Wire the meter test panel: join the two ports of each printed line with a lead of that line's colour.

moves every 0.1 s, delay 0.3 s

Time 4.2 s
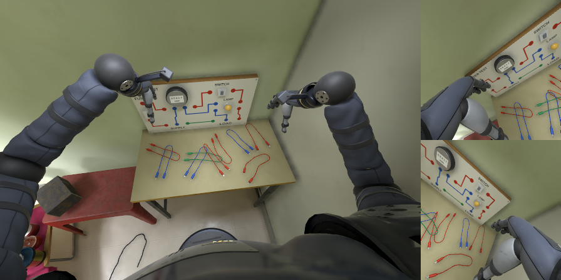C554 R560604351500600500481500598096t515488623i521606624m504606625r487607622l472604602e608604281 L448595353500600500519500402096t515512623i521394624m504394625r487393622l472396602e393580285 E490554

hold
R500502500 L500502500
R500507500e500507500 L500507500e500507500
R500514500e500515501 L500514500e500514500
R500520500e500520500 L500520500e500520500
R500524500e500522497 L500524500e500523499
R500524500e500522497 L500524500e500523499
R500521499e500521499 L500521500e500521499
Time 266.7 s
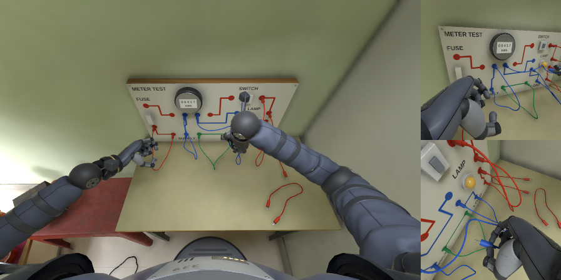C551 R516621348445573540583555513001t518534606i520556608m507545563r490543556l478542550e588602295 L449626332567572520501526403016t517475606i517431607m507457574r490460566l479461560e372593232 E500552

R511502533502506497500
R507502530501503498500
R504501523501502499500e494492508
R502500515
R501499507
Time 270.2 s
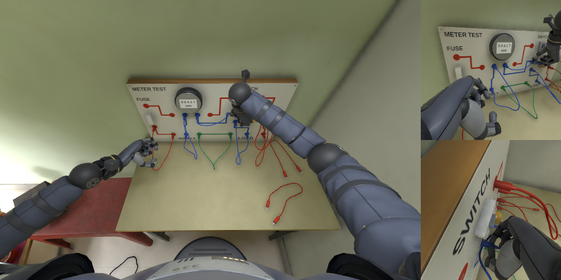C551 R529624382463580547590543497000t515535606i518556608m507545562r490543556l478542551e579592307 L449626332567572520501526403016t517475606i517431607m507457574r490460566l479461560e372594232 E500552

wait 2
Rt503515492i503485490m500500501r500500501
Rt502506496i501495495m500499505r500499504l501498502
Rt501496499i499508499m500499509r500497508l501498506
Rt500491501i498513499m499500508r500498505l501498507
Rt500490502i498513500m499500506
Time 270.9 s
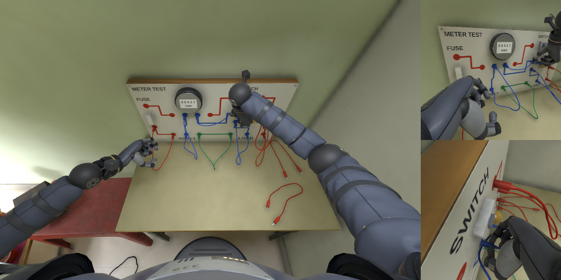C551 R529624381463580547590543497000t516535606i519556608m507545563r490543556l478542551e579592306 L449626332567572520501526403016t517475606i517431607m507457574r490460566l479461560e373594232 E500552

Rt500492502r500500502
Rt501497500i500502500m500500503l500500502
Rt500500499r500500502
Rr500500502
R501498498r500500502
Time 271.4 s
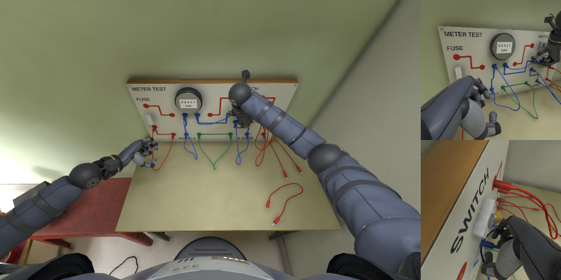C551 R529624381463580547590543497017t517525607i517570607m506543573r490540563l479539559e579592306 L449626332567572520501526403016t517475606i517431607m507457574r490460566l479461560e373593232 E500552

R502495496
R504492494
R503488492
R501485490e507494501
R499483488
R496482486
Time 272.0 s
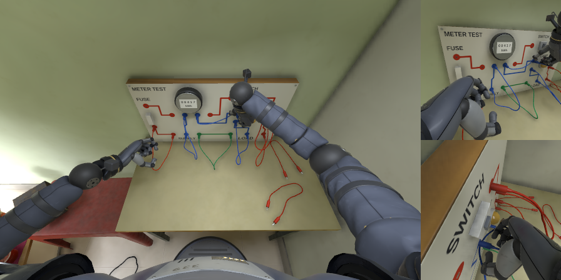C551 R529622380463580547590543497016t517525606i517569607m506544575r490540566l478539560e581592305 L449626332567572520501526403016t517475606i517431607m507457574r490460566l479461560e373593232 E500552

R494483488
R495488492
R497494496
R499498498
hold
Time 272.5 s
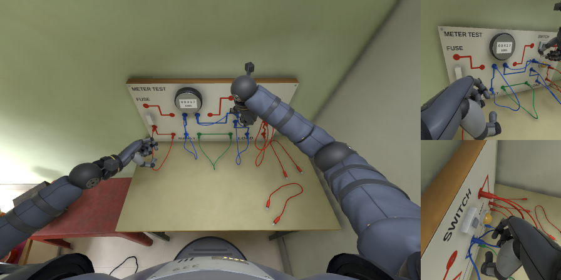C551 R528613373463580547590543497016t517525606i517569607m506544575r490540566l478539560e582590306 L449626332567572520501526403016t517475606i517431607m507457574r490460566l479461560e372593232 E500552

hold
L503500499498500499500t501496500i500504500
L507500498496499497500t500495500i500505500
L512500497492498494500
L517500495488496492500i500503500
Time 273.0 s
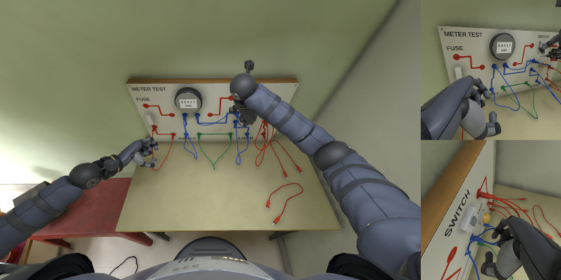C551 R528611372463580547590543497016t517525606i517569607m506544575r490540566l478539560e582589306 L449626332567572520501525403016t517475606i517431607m507457574r490460566l479461560e372593232 E500552

L520501494486496491500t500499500
L522501494486496490500t500502500
L522501495485495490500t501499499i501504499m500500499r500500499l500500499
L521502494485495490500t500500499i500501500m499500500r499500500l500500501
L521502494485496490500t500497499i500503499m500500499r500500499l500500499
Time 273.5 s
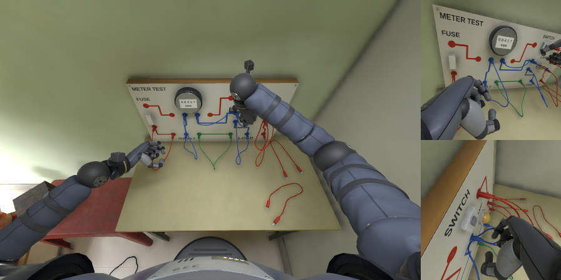C551 R528611372463580547590543497016t517525606i517569607m506544575r490540566l478539560e582589306 L457626329575565510509505401008t517470607i518436608m507457574r490460566l479461560e377601233 E500552

L522502494485496490500t500499501i500498501m500500501r500500501l500500501
L522501494485496490500
L522501494485495490500
L522502494486495490500
L523503496486495491500
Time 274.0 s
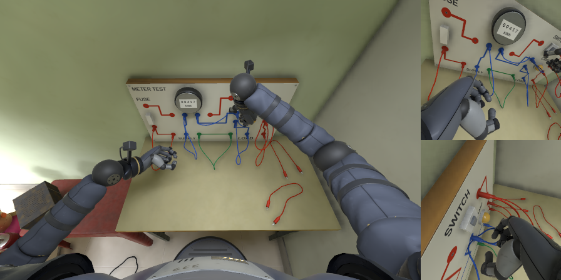C551 R528611372463580547590543497016t517525606i517569607m506544575r490540566l478539560e582589306 L470627326586551501515475404006t517469606i518438607m507457574r490460566l479461559e386611235 E500552

L524505500486493492500
L526508504486491492500
L527509506486491493500
L528509507486490494500
L528510508486490494500
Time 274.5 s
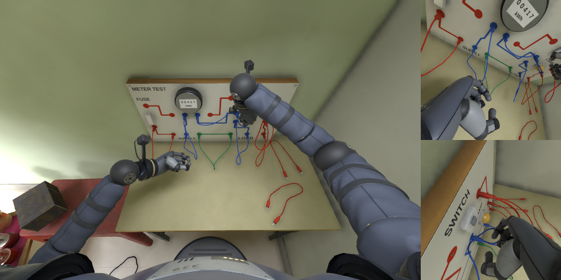C551 R528611372463580547590543497016t517525606i517569607m506544575r490540566l478539560e582589306 L483628324594534500519448417007t518469607i518437608m506457574r490460566l479461560e398620238 E500552

L528509508486490494500
L527509508486489494500
L528510508486489494500e534509507
L528510509486490494500e529506510
L527510511486490494500e520502515
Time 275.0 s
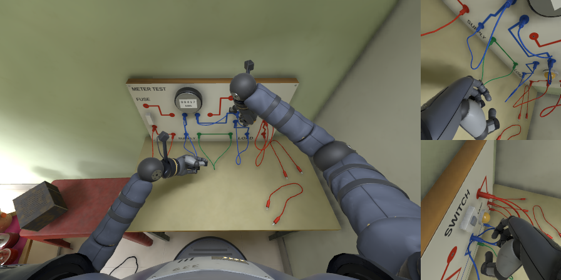C551 R528611372463580547590543497016t517525606i517569607m506544575r490540566l478539560e582589306 L498633329597523510524425438007t518469607i518437608m506457574r490460566l479461560e417630242 E500552

L524510517487489494500e512499522
L520511525487488494500e508497529
L517512534488488493500e505493536
L513513539489488493500e508492535
L509511535491489495500e514494525
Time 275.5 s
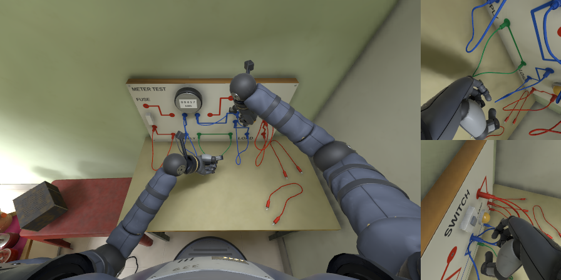C551 R528611372463580547590543497016t517525606i517569607m506544575r490540566l478539560e582589307 L512638337596516525524410465007t518469607i518437608m506457574r490460566l479461560e431632250 E500552

L507508526493492497500
L506506522494493497500
L507506522494493497500
L509509528493492496500
L510514533492491496500
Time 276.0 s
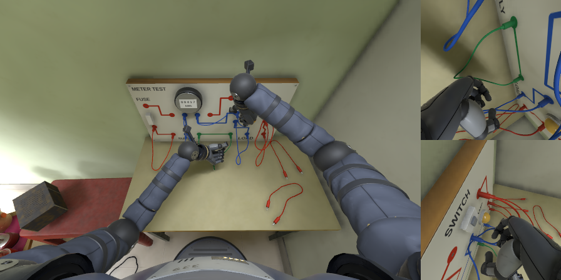C551 R528611372463580547590543497016t517525606i517569607m506544575r490540566l478539560e582589306 L518643353591512539520403484007t518469607i518437608m506457574r490460566l479461560e437629264 E500552

L510517530494493497500e516489522
L508518523497496498500e504488522
L504519517e501490518
L502518514500499500500e501491515
L503513510e500492512
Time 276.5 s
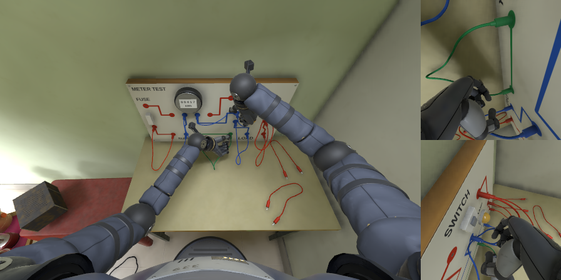C551 R528611372463580547590543497016t517525606i517569607m506544575r490540566l478539560e582589306 L523651370586511550514401499007t518469607i518437608m506457574r490460566l479461560e447625274 E500552

L502507506e499494509
L500504502
hold
hold
L500500500
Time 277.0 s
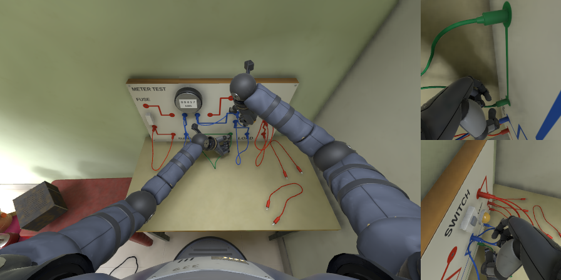C551 R528611372463580547590543497016t517525606i517569607m506544575r490540566l478539560e582589306 L525658376585511551513401500007t518469607i518437608m506457574r490460566l479461560e447620282 E500552

hold
L502500501
L504501501
hold
hold
hold
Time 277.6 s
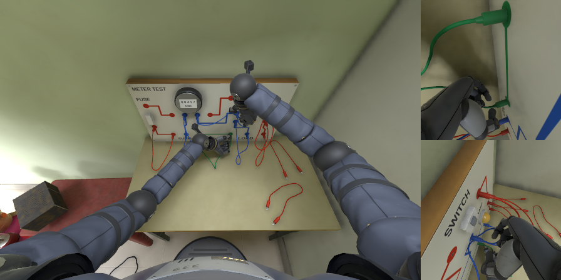C551 R528611372463580547590543497016t517525606i517569607m506544575r490540566l478539560e582589306 L525658377585511551513401500007t518469607i518437608m506457574r490460566l479461560e448620283 E500552

L505500501499500500500t500495500i500505500
L509501503e503495508
L508501503i500505500e501494509
L504501502i501505500e499496506
L502500501i501505500e500497503
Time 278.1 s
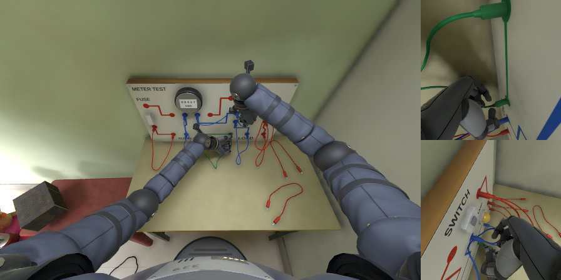C551 R528611372463580547590543497016t517525606i517569607m506544575r490540566l478539560e582589306 L526658377585511551513401500006t518468607i518438608m506457574r490460566l479461560e449620283 E500552

Lt500499500i501505500
Lt500498499
Lt500501499i500501499
Lt501496497i501506496m500500499r500500498l500500499
Lt501491495i502510494m500500497r500500497l501500497
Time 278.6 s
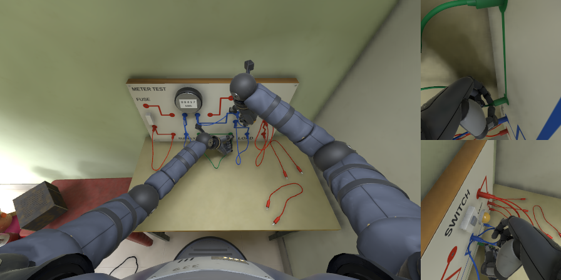C551 R528611372463580547590543497016t517525606i517569607m506544575r490540566l478539560e582589306 L529659378585512551513401501000t517464607i519445609m507457574r490460567l479461560e449618286 E500552

Lt502486492i503514491
L500499501t502485491i502515490m500500497r500500497l501500497
L499499504t502484490i501516489m500500497r500500497l501500497e497496505
L499499504t502488493i502512492m500500497e495495507
L498499506t502487493i503513492m500500497r500500497l500500498e496495507
L498498507t502486492i503514491m500500497l500500498e499495506
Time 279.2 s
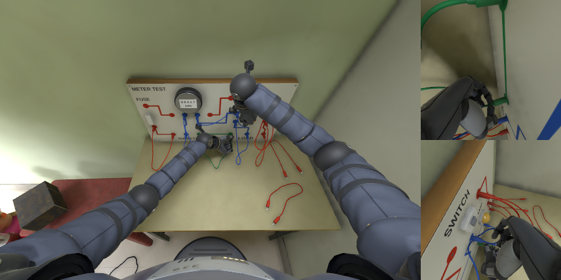C551 R528611372463580547590543497016t517525606i517569607m506544575r490540566l478539560e582589306 L529659378585512551513401501000t517462605i520448607m507457571r490460563l479461557e450617286 E500552

L498498508t502484491i503516490m500500497r499500497l500500498e500495505
L497498509m500500497l500499498
L497498510m500500497r500499498
R500501502 Lm500499498r500499498l500499499
hold
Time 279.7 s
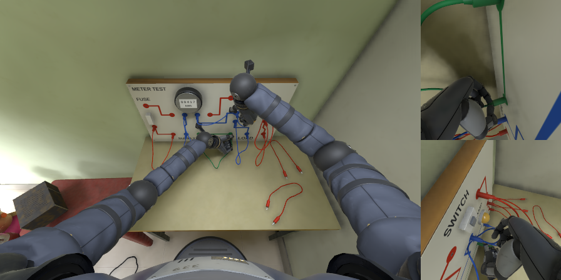C551 R528611372463580547590543497016t517525606i517569607m506544575r490540566l478539560e582589307 L529659379585512551513401501000t517462605i519448607m507457567r491460560l479461554e448616289 E500552

hold
L499498504m500499499r500499499l500499499
L500499499
L500500499
Lt503484491r499498499
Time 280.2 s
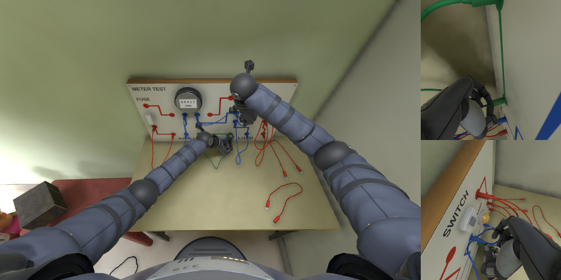C551 R528611373463580547590544498016t517525606i517569607m506544575r490540566l478539560e582589307 L529659380585512551513401501000t517461605i519448607m507456563r490459557l479459552e448615290 E500552

Li503516489
hold
R500500499 Lt503486492i503514491
R500500497501499501500 Lt502492495i502507494m500501502r500501502l500501501
R500500493502498502500 Lt501503501i499494499m500502507r500501503l501501503
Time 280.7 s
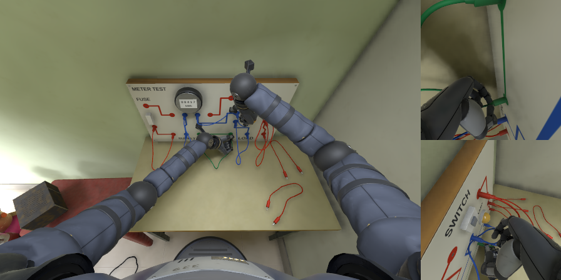C551 R528611372463580547590543497016t517525606i517569607m506544575r490540566l478539560e582589307 L529659378585512551513401501000t517461605i519448607m507455563r490457556l478459551e448616288 E500552

R500500485503498503500 L498499500t500510500i498485500m500501508r500502508l501502507
R501500477504497505500 L495499499t499514502i496484500r500501506
R500501467504496507500e522512481 L492497496i497487501m500500506
R501500460504496507500 L490493493i499496501r500500504l500500502
R501500454504496507500 L489484490r500500505l500500502
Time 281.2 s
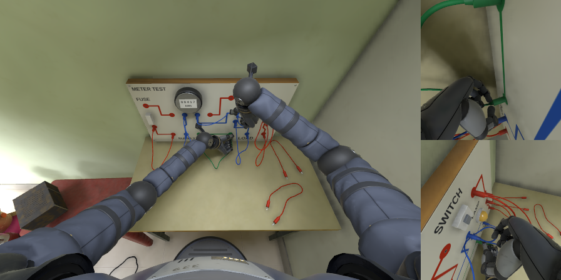C551 R528611369459578548589546501016t517525606i517569607m506544575r490540566l478539560e585591304 L529659378585511551513401500000t518464605i519442607m507457569r490458559l479460554e448616288 E500552

R500500452503496507500 L489477486i500501500
R500500453503496506500e520510476 L489473479501500500500r500501501
R500501457502497505500e519507478 L489473473502501501500r500501499
R500501468501498504500 L488478465503502502500e473508482
R500500480501498503500 L487483459504503503500r500500499e473510476
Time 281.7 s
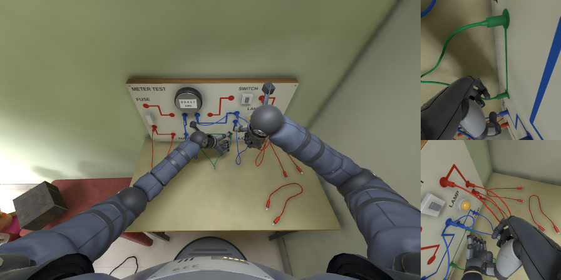C551 R528611347446568550582557511016t517525606i517569607m506544575r490540566l478539560e597599292 L524652374585512551513401501016t517475607i517431608m507457574r490459567l478461560e440619284 E500552

R500500491 L486487455504504503500e483516464
L485487454504504503500e494520454
L483488454505503503500e501520448
R500500500 L480490456505503503500e500516447
L476492458505504504500e487508454
